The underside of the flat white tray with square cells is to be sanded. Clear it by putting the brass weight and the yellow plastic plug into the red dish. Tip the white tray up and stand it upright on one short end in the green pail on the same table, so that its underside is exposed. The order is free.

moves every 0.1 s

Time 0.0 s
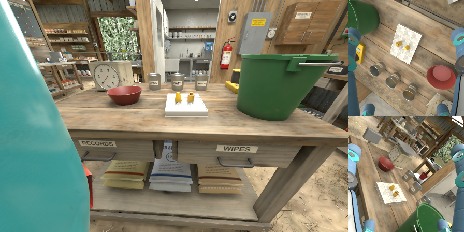C528 R585455270423507564564510576126t500427623i572500623m500572623r428500623e613502187 L464425331542590511463528411126t500573623i573500623m500427623r427500623e393424301

R499499500 L499499500t500499500i499500500m500501500r501500500
L502505501500499500500t500491500i491500500m500509500r509500500e498505506
L506515504499497499500t500488500i488500500m500512500r512500500e497512514
L511527508499494498500t500489500i489500500m500511500r511500500e495516515
L515537511498492498500t500492500i489500500m500511500r511500500e493514508
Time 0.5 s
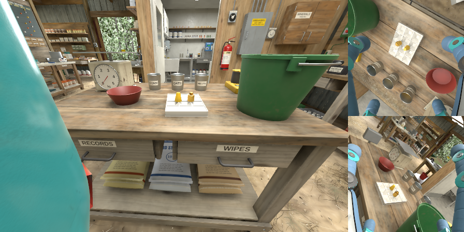C528 R585455270423507564564510576126t500427623i572500623m500572623r428500623e613502187 L468434334543590513469527409107t500560623i560500623m500440623r440500623e392428306

R500498499 L518542511498492497500t500494500i489500500m500511500r511500500e493508500
L519545512498491497500t500495500i489500500m500511500r511500500
L518546513498490497500t500495500i489500500m500511500r511500500
L519546513498489497500t500494500i489500500m500511500r511500500
L519545513497488496500t500492500i489500500m500511500r511500500
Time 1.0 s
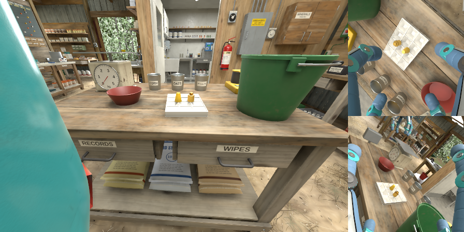C528 R585455270423507564564510576126t500427623i572500623m500572623r428500623e613502187 L478458341544588516487525404085t500552624i546500624m500454624r454500624e390431306

L520545513497487496500t500491500i488500500m500512500r512500500
L520544513497485495500t500491500i490500500m500510500r510500500
L520542513496484495500t500492500i495500500m500505500r505500500
L519538512496484495500t500488500i496500500m500504500r504500500e514500519
L517534512496483495500t500495499i491500498m500509498r509500498e516500518
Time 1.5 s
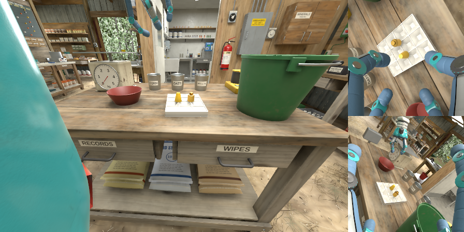C528 R585455270423507564564510576126t500427623i572500623m500572623r428500623e613502187 L490484350546585524519517403057t500536624i534500624m500466624r466500624e396430315

L515529510496483494500t500484495i474500490m500526490r526500490
L514524509496483494500t500495499i495500499m500505499r505500499
L513520508496483495500t500499501i507500502m500493502r493500502
L512518508496483495500
L511515508496482495500
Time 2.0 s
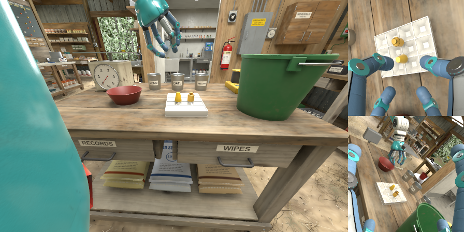C528 R585455270423507564564510576126t500427623i572500623m500572623r428500623e613502187 L498496355545583532550506414048t500532623i530500623m500470623r470500623e402441329

L510511507496482495500
L509509506496482495500
L509509505497483495500
L509509505497483495500
L508508505496483495500
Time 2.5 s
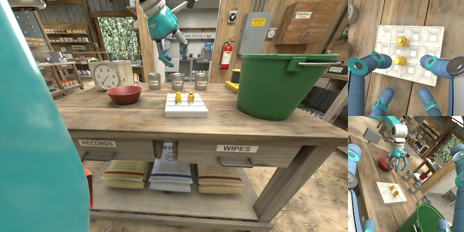C528 R585455270423507564564510576126t500427623i572500623m500572623r428500623e613502187 L503502359541582540576494435050t500532623i532500623m500468623r468500623e408465341

L508508506496483495500
L509509506496483495500
L509509505496483495500
L508508505496483495500
L508508505496483495500
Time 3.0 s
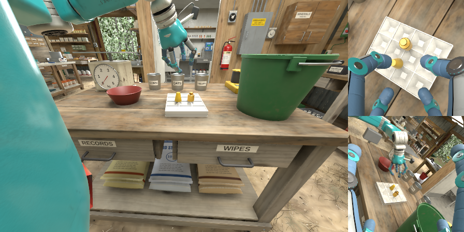C528 R585455270423507564564510576126t500427623i572500623m500572623r428500623e613502187 L508508362534582546591482464050t500532623i532500623m500468623r468500623e418476347

L509508505496483495500
L509508505496483495500e518511505
L509509506496483495500e517508504
L509508506496483495500e517510504
L508509506496483495500
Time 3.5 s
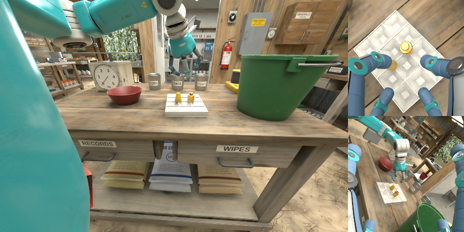C528 R585455270423507564564510576126t500427623i572500623m500572623r428500623e613502187 L513514366526583550596471497050t500532623i532500623m500468623r468500623e428483349

L508509506496483495500
L509508505496483495500
L509507505497484495500
L508507505497485495500
L506506504497487496500
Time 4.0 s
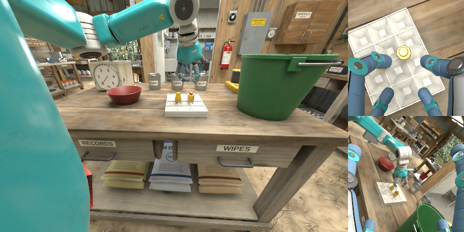C528 R585455270423507564564510576126t500427623i572500623m500572623r428500623e613502187 L518519369519584550589464528050t500532623i532500623m500468623r468500623e437490350

L504504503498491498500
L502501501499495499500
hold
hold
hold
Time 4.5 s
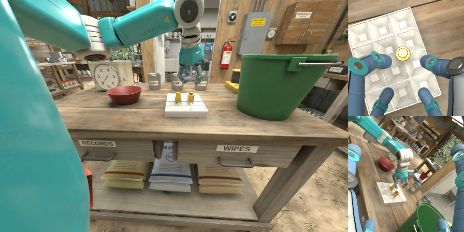C528 R585455270423507564564510576126t500427623i572500623m500572623r428500623e613502187 L519520370516585550586463535050t500532623i532500623m500468623r468500623e440492350

hold
L499498499
hold
hold
L499499500
